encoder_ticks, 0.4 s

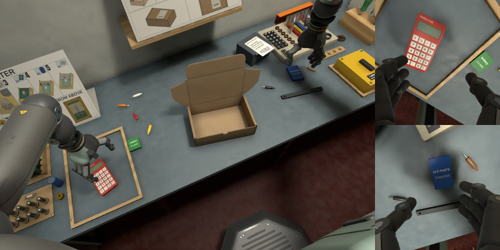R joints 99 35 -126 61 -65 21 -130, 647 -373 102, 0 1 -100, -36 -93 -1, 70, tips 0 -45 145, 23 43 147, 0 43 147, -23 43 147. L joints 104 56 -126 76 -67 14 -121, 565 482 109, 2 -2 -100, 62 -78 3, 95, tips 0 57 145, 23 -56 147, 0 -55 147, -23 -56 147. Torso joints 761. Base. Camera 179 243 763, 51 -11 -85, -38 -92 -11
3176,2443,615,2745,1305,2288,567,70,0,-45,145,23,43,147,0,43,147,-23,43,147,3236,2683,617,2913,1284,2208,669,95,0,57,145,23,-56,147,0,-55,147,-23,-56,147,761,0,0,2048

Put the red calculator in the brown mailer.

3162,2414,591,2656,1305,2329,458,71,0,-45,145,23,43,147,0,44,147,-23,43,147,3216,2674,601,2816,1275,2235,348,95,0,57,145,23,-55,147,0,-55,147,-23,-55,147,761,0,0,2048
